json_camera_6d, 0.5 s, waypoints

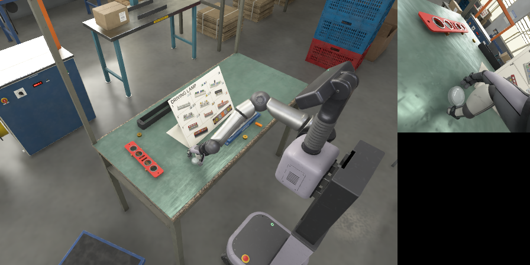R -19 141 1361, -1 67 74, -74 -50 45, 53, tips 13 6 104, 20 72 105, 6 72 105, -9 34 56. Base. Camera 1915, 1 -68 -74
{"arm": {"position": [-0.019, 0.141, 1.361], "rotation": [-0.670, 0.542, -0.506, -0.742, -0.500, 0.446], "gripper": 0.053, "thumb": [0.013, 0.006, 0.104], "index": [0.020, 0.072, 0.105], "middle": [0.006, 0.072, 0.105], "ring": [-0.009, 0.034, 0.056]}, "base": [0.000, 0.000, 0.000]}

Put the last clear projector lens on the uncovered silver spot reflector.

{"arm": {"position": [-0.019, 0.145, 1.365], "rotation": [-0.670, 0.542, -0.507, -0.742, -0.501, 0.446], "gripper": 0.044, "thumb": [0.013, 0.011, 0.105], "index": [0.020, 0.067, 0.105], "middle": [0.006, 0.067, 0.105], "ring": [-0.009, 0.034, 0.056]}, "base": [0.000, 0.000, -0.001]}
